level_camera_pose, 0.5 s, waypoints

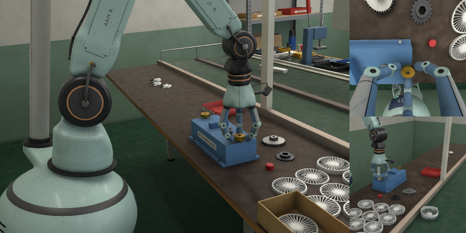R 157 380 895, 0 100 0, -17 0 -99, 34, tips 0 -25 146, 22 12 146, -22 12 146. Camera 466, -2 33 94, 100 7 0
R539595474500600500483500401034t500500500i500500500m500500500

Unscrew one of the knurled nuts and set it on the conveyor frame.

R539595474500600500409500458012t500508500i494497500m506497500
